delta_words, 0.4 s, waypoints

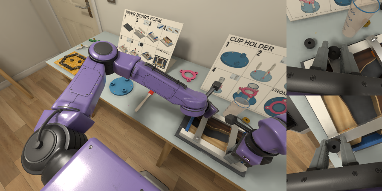R 317 476 105, 0 100 0, 75 0 66, 28. L 309 469 306, 69 64 34, 44 0 -90, 27. Base. Head 34 52. Camera 547, 0 78 62, 100 0 0

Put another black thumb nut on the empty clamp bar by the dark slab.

R down 3 tipaway 0 open 12 L down 2 tipleft 1 open 12 B500500500
